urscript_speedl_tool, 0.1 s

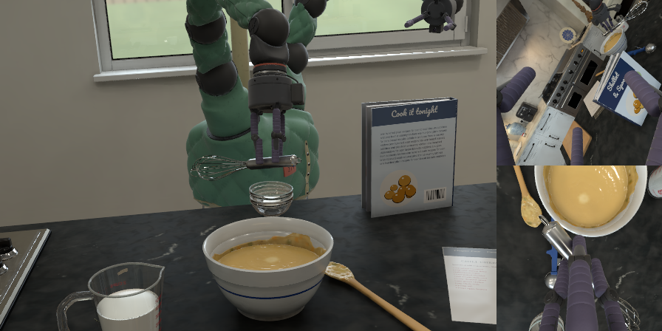R 25 323 1085, -4 92 -38, -66 -31 -69, 30. L 448 122 1597, -50 7 -86, -77 42 48, 102. Camera 550, -2 30 95, 100 6 0

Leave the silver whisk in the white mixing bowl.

speedl(in_tool([0.219, -0.034, 0.023, 0.08, 0.53, -0.92]), a=5) # right
rq_move(254) # right
speedl(in_tool([0.000, 0.000, 0.000, 0.00, 0.00, 0.00]), a=5) # left
rq_move(0) # left
